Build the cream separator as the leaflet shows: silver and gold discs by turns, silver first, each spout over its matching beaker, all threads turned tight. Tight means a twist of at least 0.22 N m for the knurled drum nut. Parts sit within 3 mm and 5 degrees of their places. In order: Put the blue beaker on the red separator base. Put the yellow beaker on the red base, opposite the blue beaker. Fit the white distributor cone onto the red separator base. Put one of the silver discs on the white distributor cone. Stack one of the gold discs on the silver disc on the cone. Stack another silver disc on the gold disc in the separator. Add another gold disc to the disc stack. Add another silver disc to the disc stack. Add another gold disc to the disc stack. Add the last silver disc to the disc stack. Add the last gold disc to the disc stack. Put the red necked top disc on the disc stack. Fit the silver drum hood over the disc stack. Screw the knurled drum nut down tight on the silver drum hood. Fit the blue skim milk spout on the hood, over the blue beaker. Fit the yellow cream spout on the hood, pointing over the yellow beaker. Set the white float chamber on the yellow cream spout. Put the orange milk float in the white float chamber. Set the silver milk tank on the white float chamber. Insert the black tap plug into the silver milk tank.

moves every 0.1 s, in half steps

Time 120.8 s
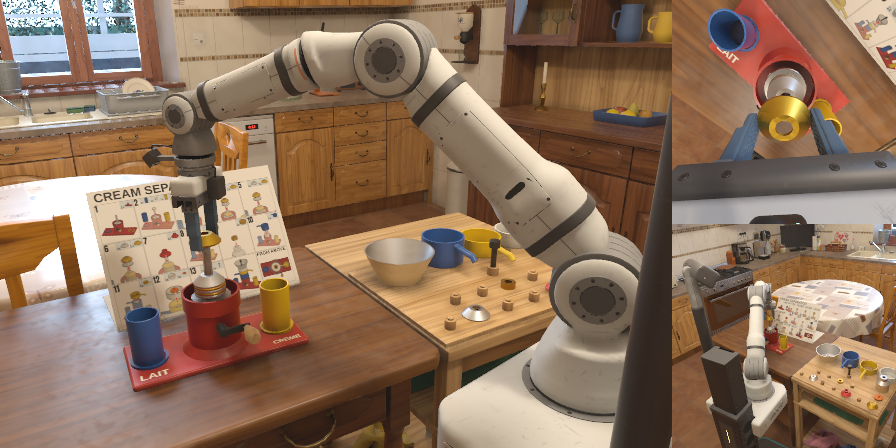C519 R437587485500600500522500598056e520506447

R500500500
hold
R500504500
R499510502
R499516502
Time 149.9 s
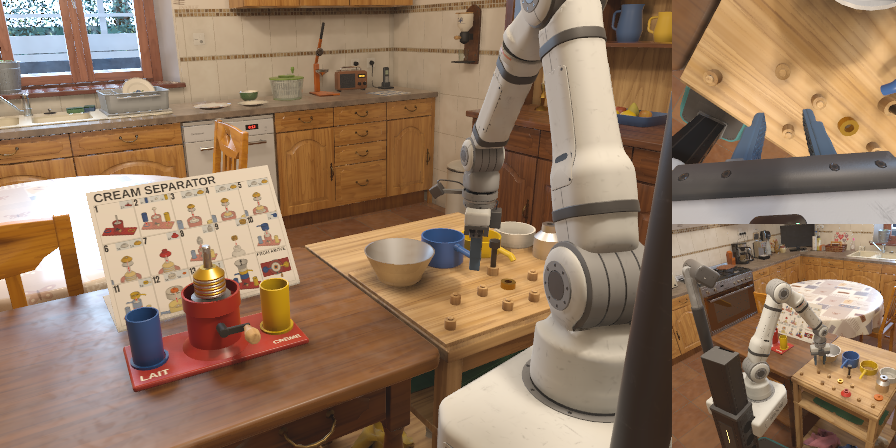C519 R569615519500600500528500596040e579486460

R608514530
R611516531
R611516531
R609516532502502499500
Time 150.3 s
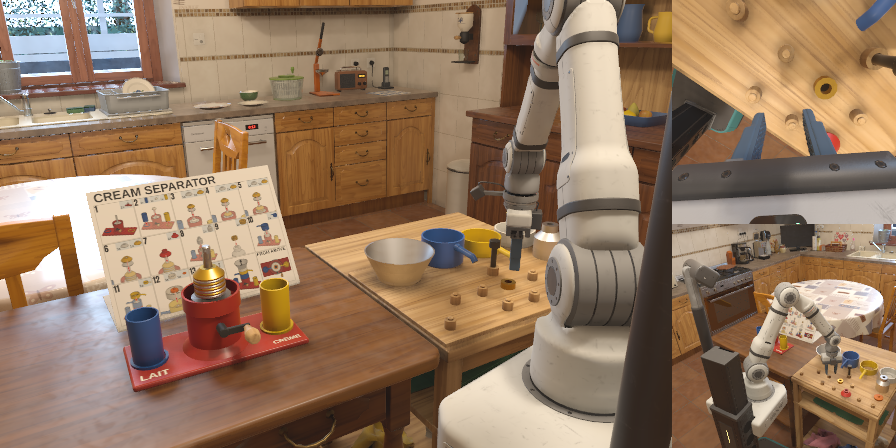C519 R595619526500600499529500596040e589489466

R607514532
R602514529499502498500
R593516526
R566522519
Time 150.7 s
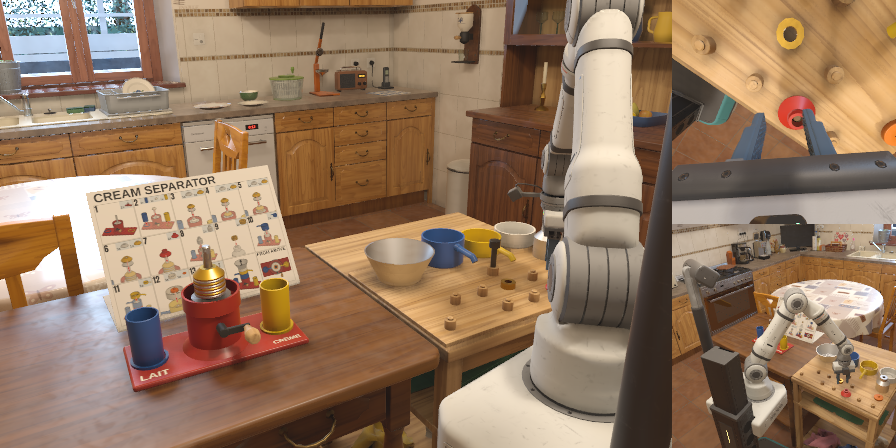C519 R616622531500600499530501595040e599493472

R538526510
R516518504
hold
hold
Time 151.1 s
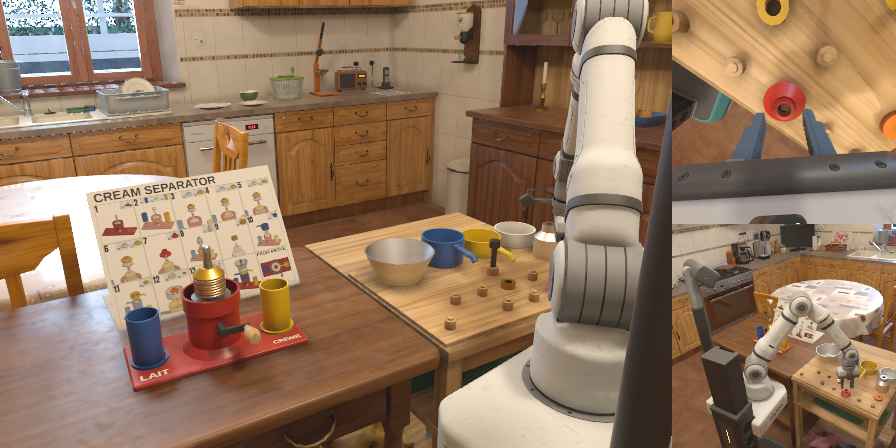C519 R621626532500600499530501595040e602496475

hold
hold
R499516502502502499500
R499534502502502501500
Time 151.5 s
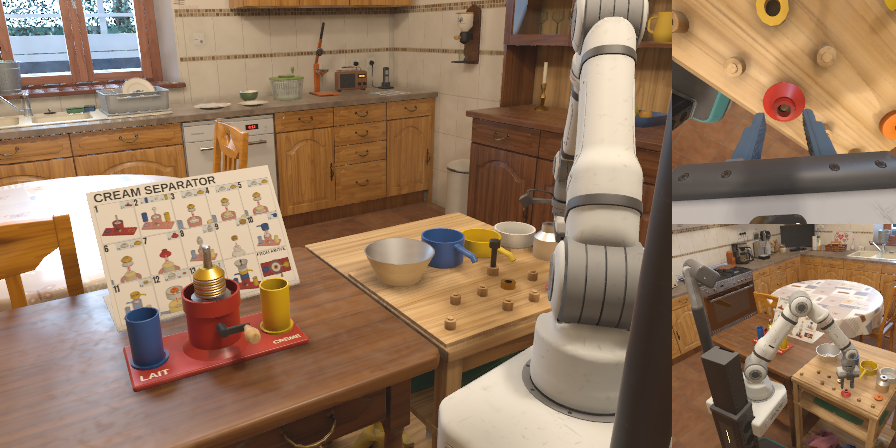C519 R621627533501600500530500595040e602496476

R498538501
R500528500
hold
R500504500
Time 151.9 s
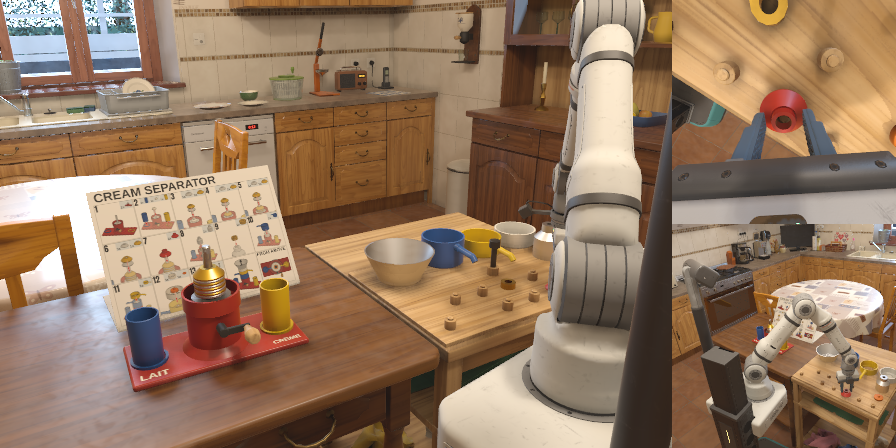C519 R621633533500600500531500595040e603499479

hold
R500500500500500500492
hold
hold
R500500500500500500492
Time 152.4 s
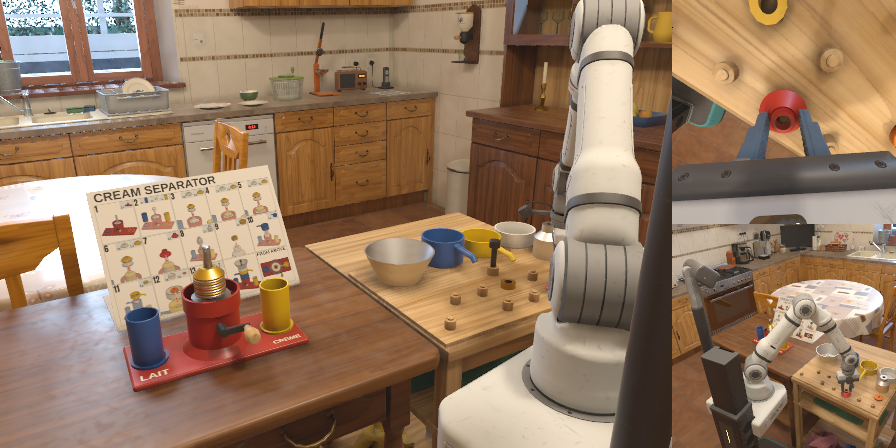C519 R621633533500600500531500595032e603499479

R500500500500500500492
R500500500500500500492
hold
R500500500500500500492
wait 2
R498472499
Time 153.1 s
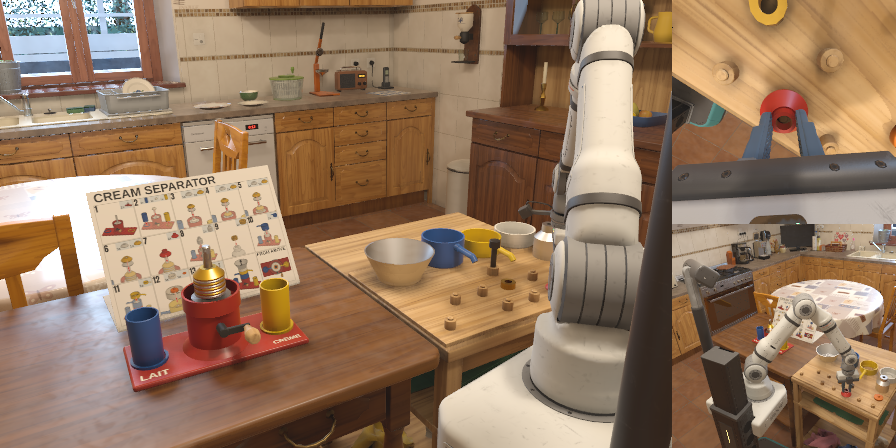C519 R621633533500600500531500595025e603499479

R489446497
R459432487
R425440478
R401454474
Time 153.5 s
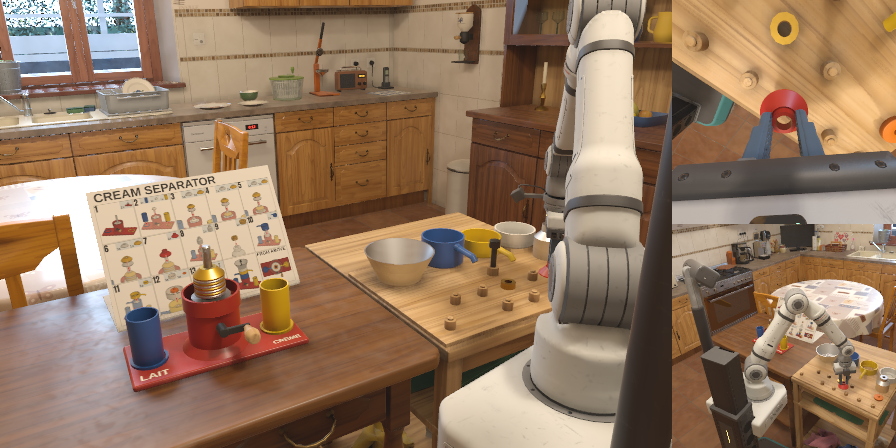C519 R613621531500600501531499595025e597492470

R392466472
R390472471
R390474471
R390474471
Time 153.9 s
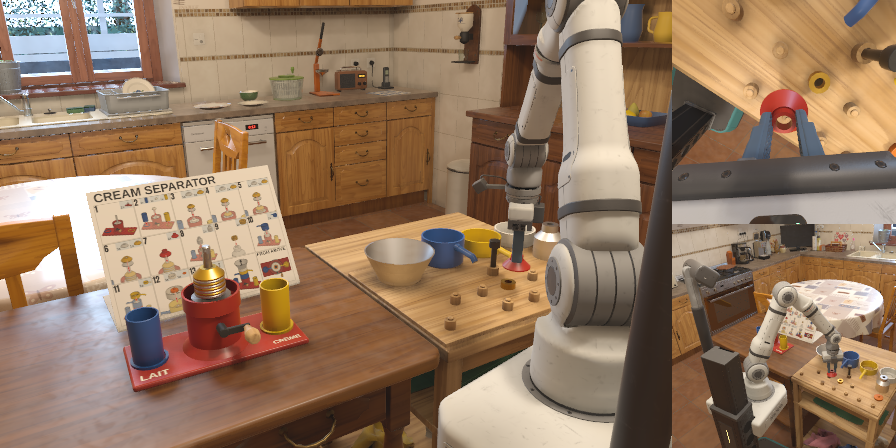C519 R590615525501600501531499595025e587487462

R390476471
R390476471
R390474471
R388474471
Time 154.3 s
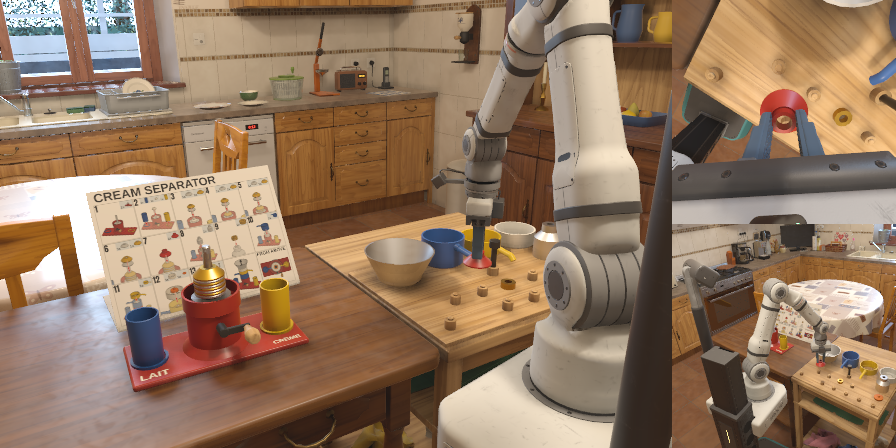C519 R568609519501600501531499595025e578484454

R388474471
R389476473
R390474473
R389474473
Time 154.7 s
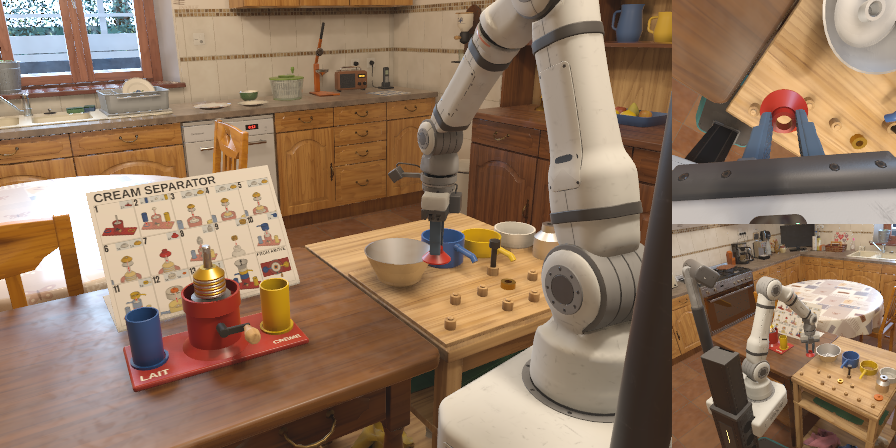C519 R545604513500600501531499595025e571482449

R388474471
R389474473
R389474473
R388474471
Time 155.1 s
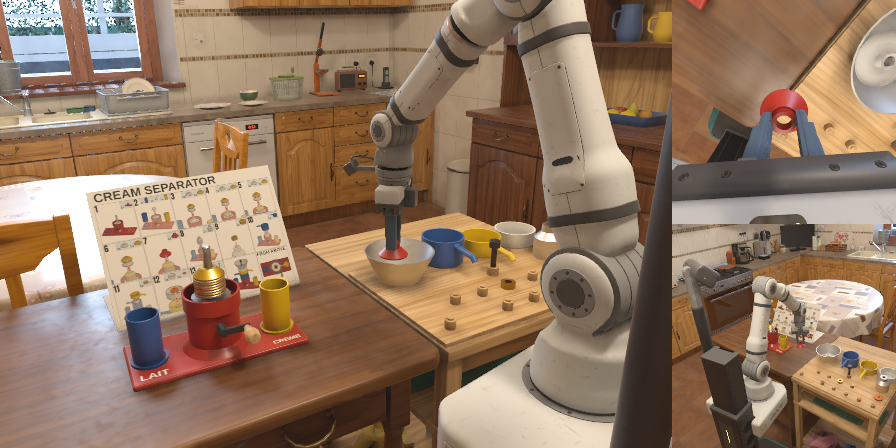C519 R525599508500600501531499595025e565483447

R388474471
R389474473
R389474473
R390476471
